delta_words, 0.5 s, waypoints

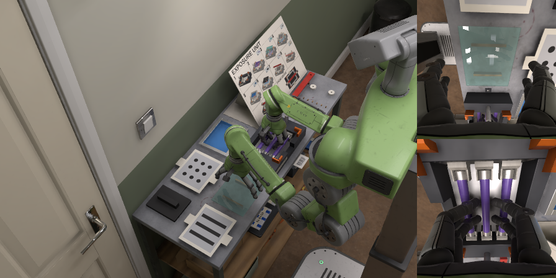R 149 1524 1262, -1 100 0, -83 -1 57, 19, tips 19 -19 146, 18 16 146, -18 17 146, -18 -18 147. L 4 1472 1030, 0 100 0, -82 0 57, 126, tips 18 82 142, 18 -81 143, -18 -81 143, -18 81 143. Base. Camera 1562, -6 76 65, 100 7 0

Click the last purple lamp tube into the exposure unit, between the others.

R down 3 tipaway 0 close 19t500520492i500473487m500473488r500528487 L right 0t500499501i500500500m500500500r500499500
